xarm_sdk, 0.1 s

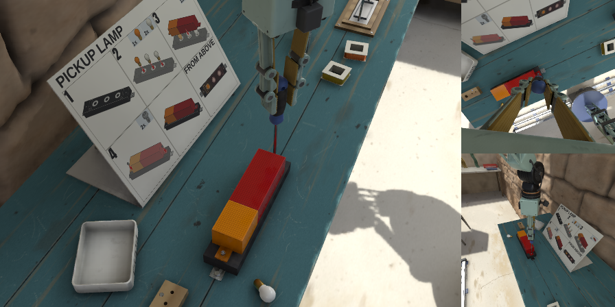R 828 402 209, 0 0 -100, -54 -84 0, 30. Camera 623 1046 801, 28 -60 -75, -90 -43 0
arm.set_servo_cartesian([828.5, 402.0, 208.9, 179.8, 0.1, -32.8])
arm.set_gripper_position(147)

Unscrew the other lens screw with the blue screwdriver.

arm.set_servo_cartesian([828.6, 401.4, 208.8, 179.8, 0.1, -52.7])
arm.set_gripper_position(0)
